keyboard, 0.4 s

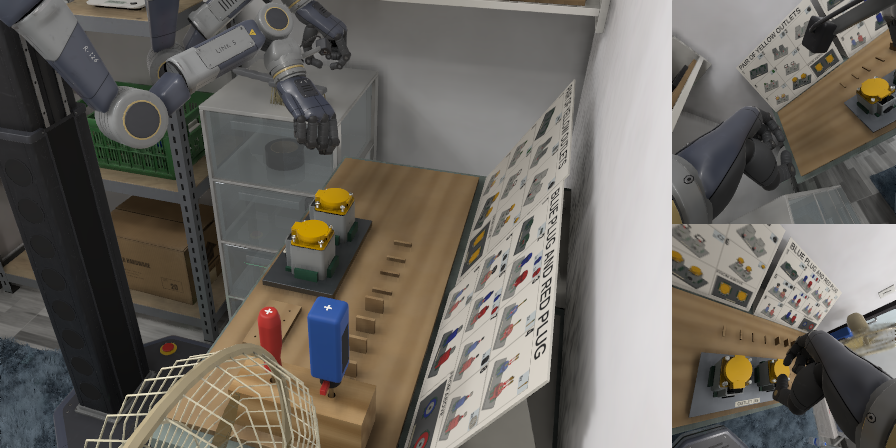R -45 530 1030, -5 99 -12, 65 -6 -75, 6, tips 18 32 106, 18 63 108, 6 43 74, -10 40 66, -22 39 59. L -26 469 1297, 0 100 0, -95 0 32, 6, tips 18 -32 107, 18 -62 108, 6 -44 74, -10 -40 66, -22 -39 59. Base. Camera 743, -1 55 83, 100 1 0

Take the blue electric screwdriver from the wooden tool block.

R> z5 thumb 0 -6 7 index -1 7 8 middle 0 1 9 ring 0 0 3 little 0 0 1 L> x1
